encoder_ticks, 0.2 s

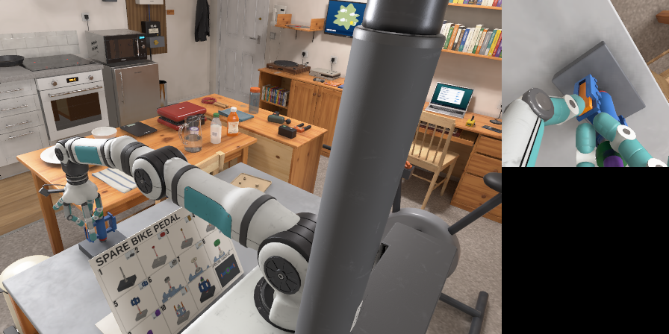R joints -1 80 27 0 73 91, 816 16 1005, 0 0 -100, 0 -100 0, 14, tips 0 -15 147, 112 -37 129, 9 13 146, -9 12 146, -112 -36 130. Torso joints 852. Base. Camera -122 418 1721, 52 -71 -47, -78 -62 7
2035,2959,2356,2050,2873,3082,14,0,-15,147,112,-37,129,9,13,146,-9,12,146,-112,-36,130,852,0,0,2048

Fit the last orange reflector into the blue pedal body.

2035,2956,2359,2050,2874,3082,17,0,-17,147,112,-37,129,10,14,146,-10,13,146,-113,-36,130,852,0,0,2048
